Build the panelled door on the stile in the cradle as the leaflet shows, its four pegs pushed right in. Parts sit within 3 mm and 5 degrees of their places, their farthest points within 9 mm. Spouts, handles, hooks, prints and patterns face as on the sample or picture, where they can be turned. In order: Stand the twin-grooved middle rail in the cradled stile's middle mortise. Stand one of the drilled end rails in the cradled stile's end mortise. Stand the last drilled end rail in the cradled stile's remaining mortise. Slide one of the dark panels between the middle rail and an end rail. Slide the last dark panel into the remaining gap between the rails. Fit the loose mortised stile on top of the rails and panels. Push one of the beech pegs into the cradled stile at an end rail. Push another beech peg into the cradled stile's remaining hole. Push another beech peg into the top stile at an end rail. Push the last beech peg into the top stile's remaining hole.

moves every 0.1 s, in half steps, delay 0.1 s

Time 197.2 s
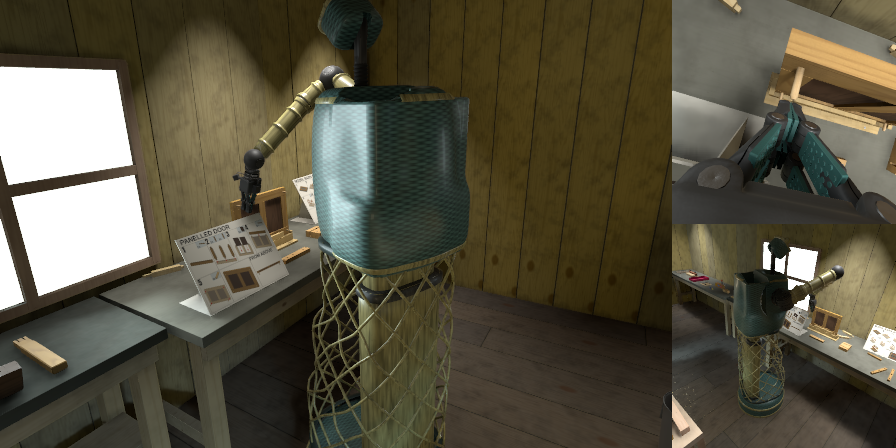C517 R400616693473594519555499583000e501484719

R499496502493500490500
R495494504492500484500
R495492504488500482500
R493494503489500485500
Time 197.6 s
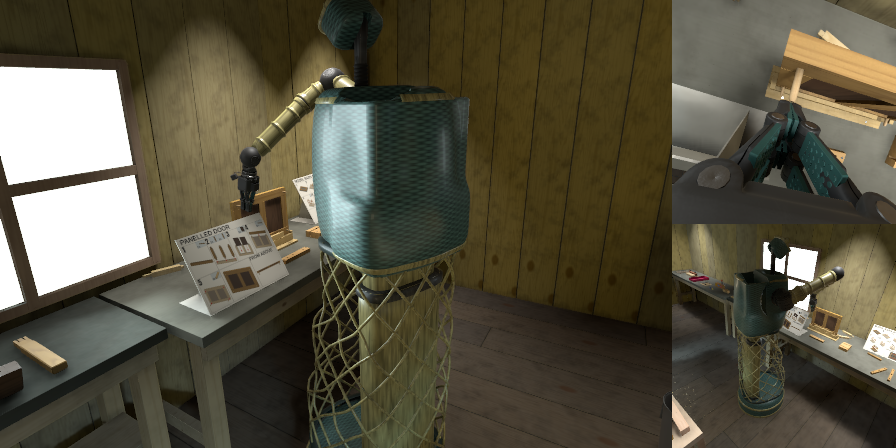C517 R399615694482597514555498584000e501486720

R492496504491500489500
R490498507
R487500508
R484502508
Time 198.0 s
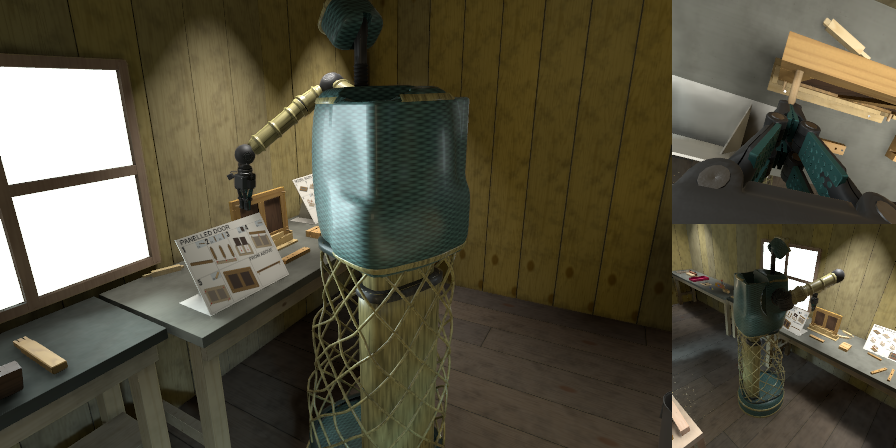C517 R398614695489599508555499584000e500491722

R482502512
R480502515
R477502518
hold
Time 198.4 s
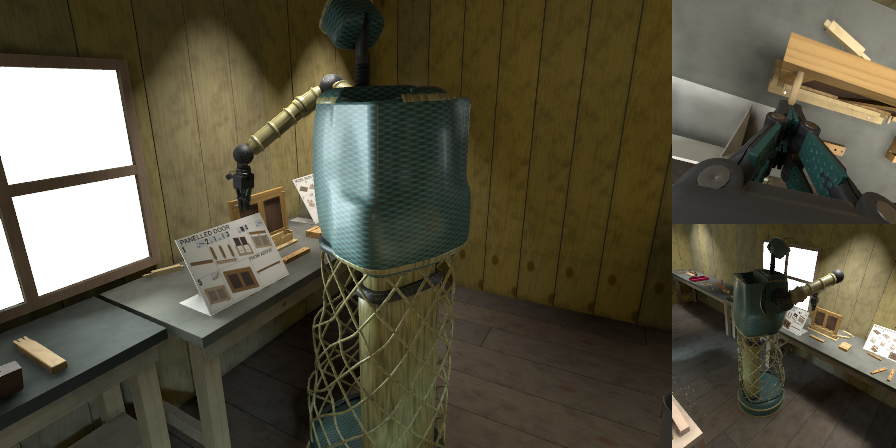C517 R396614696489599508555499584000e499493722

hold
hold
R485506514
R486508512
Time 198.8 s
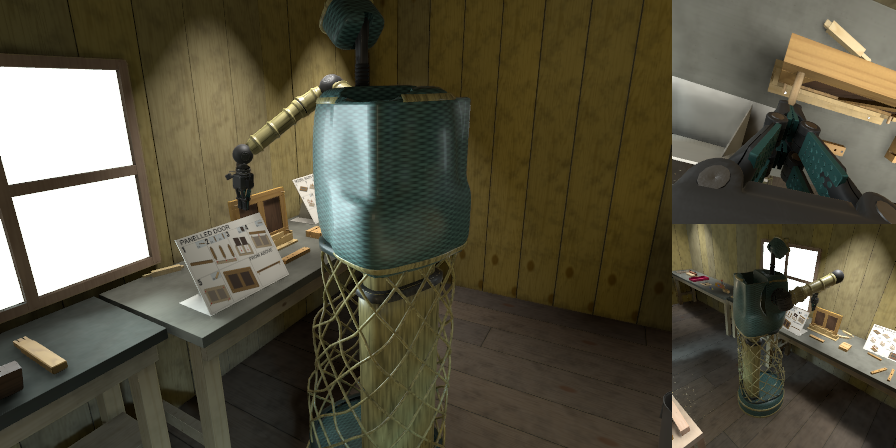C517 R396614696490599507555499584000e499493722

R484506516
R480504518
R480500518
R478500517
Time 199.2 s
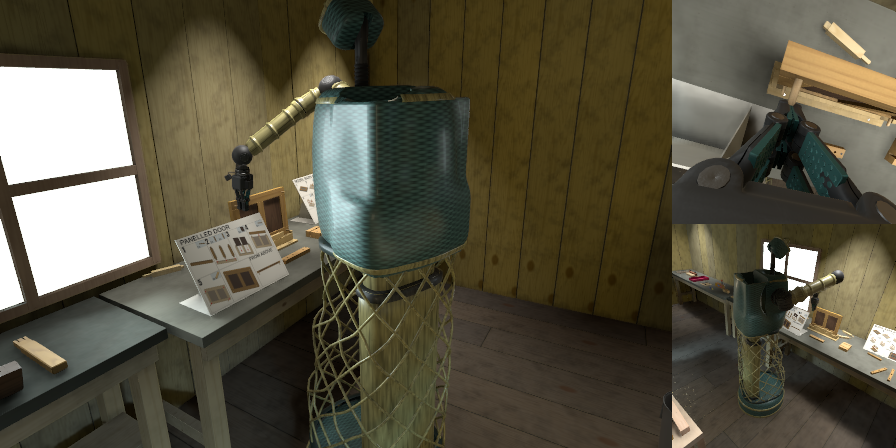C517 R395615697490599507555499584000e498494722

R478500517
R477500518
hold
hold
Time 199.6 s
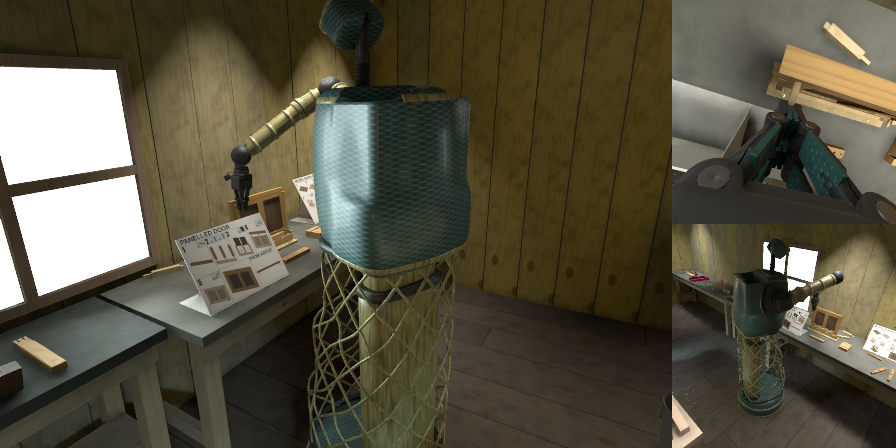C517 R394615697490599507555499584000e498495722

R476500520
R473500520
R473500520
hold
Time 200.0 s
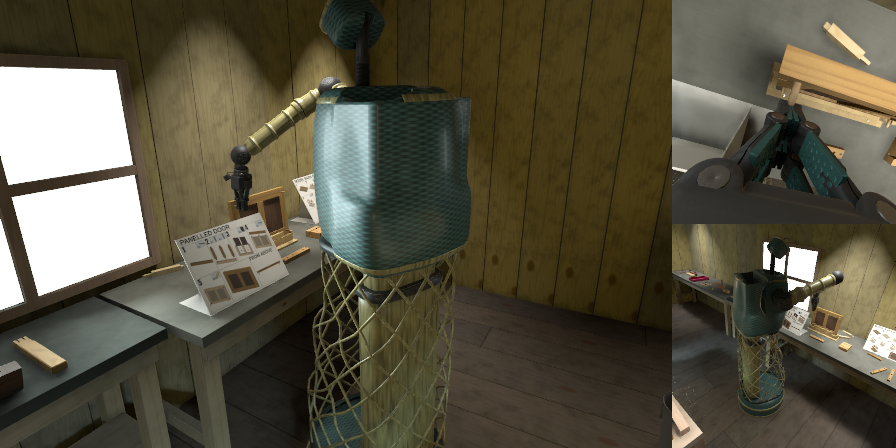C517 R394615698490599507555499584000e497496722

hold
R484500513
R493500507
R503500500
R511500491e505478493
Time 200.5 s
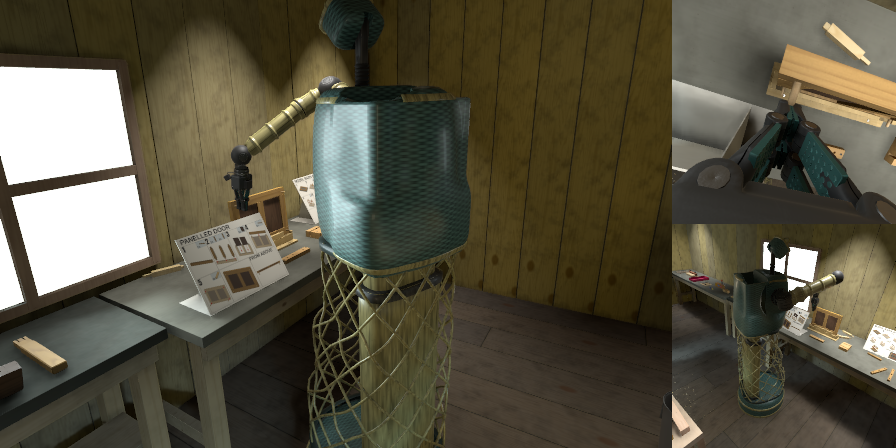C517 R394615697490599507555499584000e498495722

R515500489
R516502487
hold
R504500498
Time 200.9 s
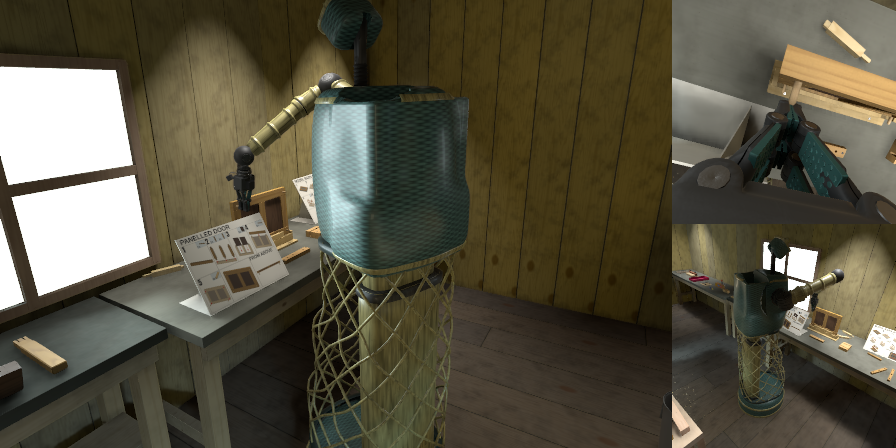C517 R397615695488599508555499584000e499491721

hold
hold
R501500498501500498521
hold
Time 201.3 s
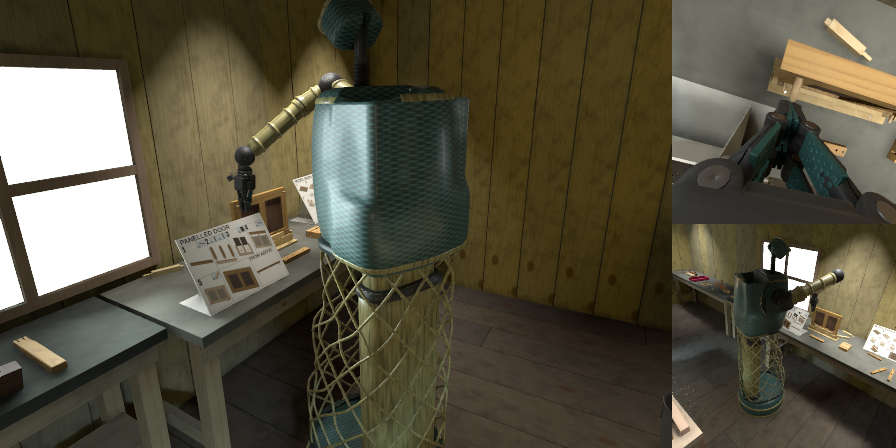C517 R397615695488599508555499584000e499491721

hold
hold
R499500502
R492500504
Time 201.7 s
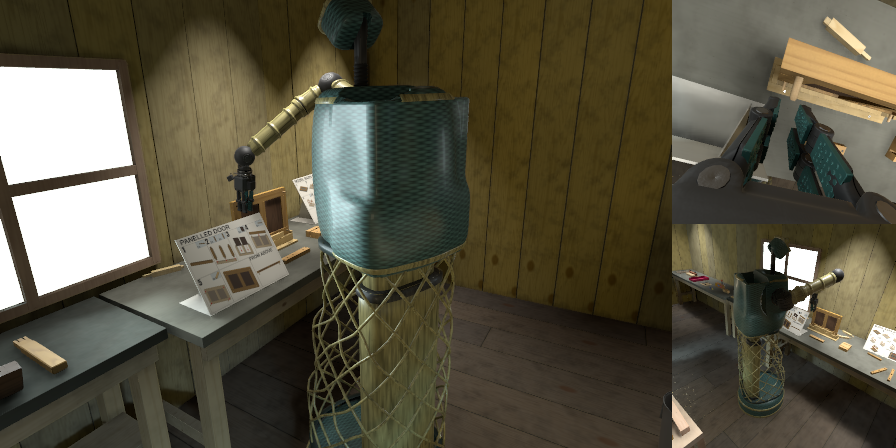C517 R398615695489599509555499584021e499491721

R484498508
R482498512
R483500510
hold
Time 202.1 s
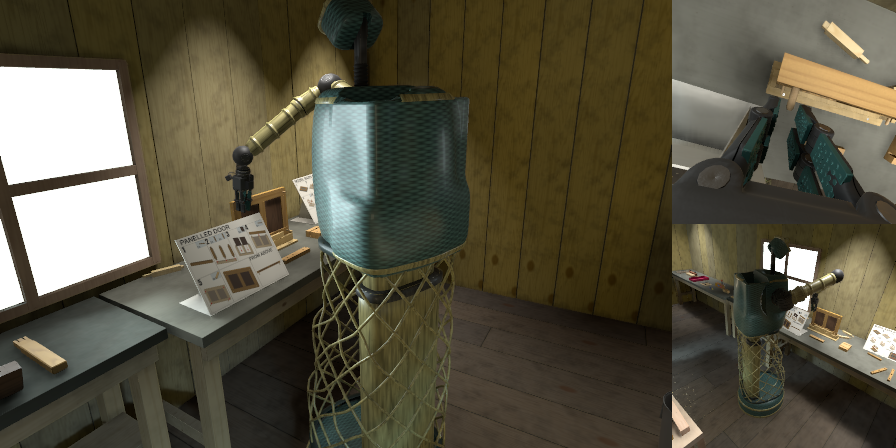C517 R395615697489599509555499584021e498492721

R497500500
R500498500
R500498500500500500479
hold
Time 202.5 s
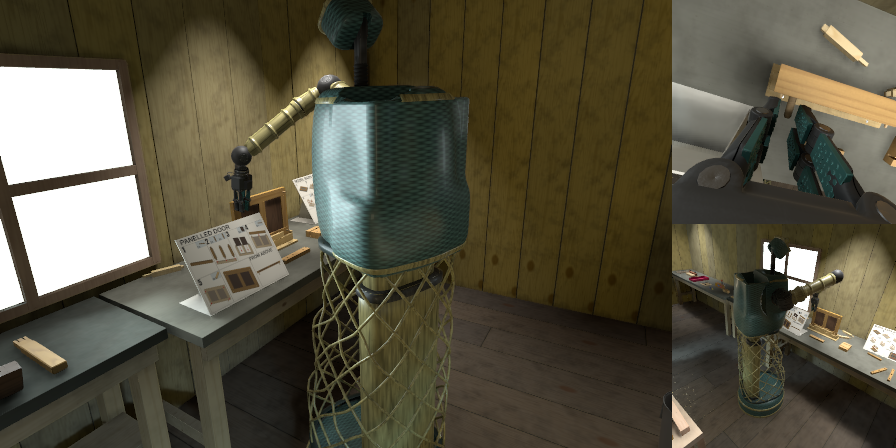C517 R394615698489599509555499584021e497493721

hold
hold
R502500497
R506502495
